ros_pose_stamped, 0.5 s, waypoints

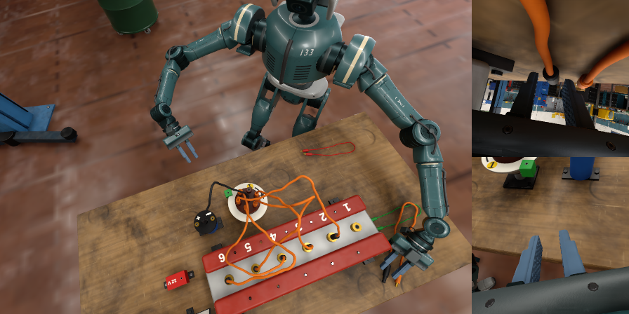R 576 -179 922, 31 72 -62, 94 -35 6, 23. L 568 632 822, 81 -16 -56, 20 98 0, 31. Base. Camera 784 215 1711, -34 -27 -90, -51 86 -7
right_pose: {position: {x: 0.5761, y: -0.1785, z: 0.9216}, orientation: {x: -0.732, y: -0.524, z: -0.372, w: 0.228}}
right_gripper: {position: 0.0232}
left_pose: {position: {x: 0.5677, y: 0.6318, z: 0.8223}, orientation: {x: 0.088, y: 0.880, z: -0.046, w: 0.465}}
left_gripper: {position: 0.0314}
base: {forward: 0.0000, left: 0.0000, turn_left: 0.000}

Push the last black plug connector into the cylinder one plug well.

right_pose: {position: {x: 0.5752, y: -0.1787, z: 0.9216}, orientation: {x: -0.732, y: -0.524, z: -0.372, w: 0.228}}
left_pose: {position: {x: 0.5679, y: 0.6306, z: 0.8141}, orientation: {x: 0.088, y: 0.880, z: -0.045, w: 0.465}}
left_gripper: {position: 0.0003}
base: {forward: 0.0003, left: 0.0003, turn_left: 0.000}
